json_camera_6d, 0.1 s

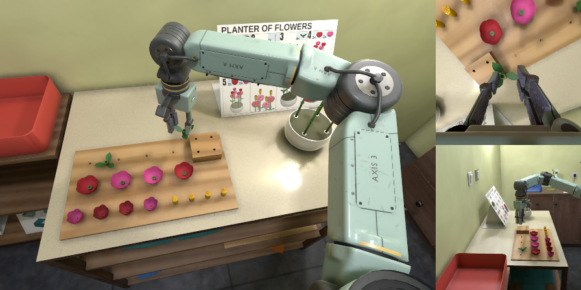R -106 -53 659, -6 58 81, -94 -31 16, 34. Base. Camera 629, 6 -58 -81
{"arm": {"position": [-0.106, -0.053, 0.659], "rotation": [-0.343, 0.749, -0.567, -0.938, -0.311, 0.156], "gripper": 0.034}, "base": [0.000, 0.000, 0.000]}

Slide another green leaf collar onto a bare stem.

{"arm": {"position": [-0.058, -0.080, 0.647], "rotation": [-0.359, 0.744, -0.564, -0.931, -0.324, 0.166], "gripper": 0.030}, "base": [0.000, 0.000, 0.000]}
